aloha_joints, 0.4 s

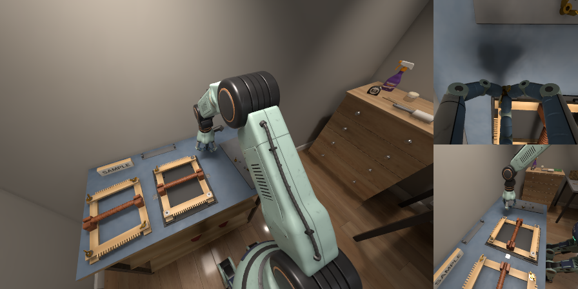R joints 0 40 86 0 46 -153, 556 0 73, 0 0 -100, -89 45 -1, 8, tips 0 -15 132, 10 6 132, -9 6 132. Torso joints 281. Base. Camera 44 177 710, 61 -28 -74, -42 -91 0
[-0.002, 0.695, 1.499, -0.006, 0.811, -2.671, 0.06, 0.000, -0.015, 0.132, 0.010, 0.006, 0.132, -0.009, 0.006, 0.132, 0.281, 0.000, 0.000, 0.000]

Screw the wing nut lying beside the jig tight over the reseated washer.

[-0.122, 0.686, 1.470, -0.023, 0.856, -2.903, 0.00, 0.000, -0.010, 0.130, 0.004, 0.001, 0.127, -0.004, 0.002, 0.128, 0.281, 0.000, 0.000, 0.000]
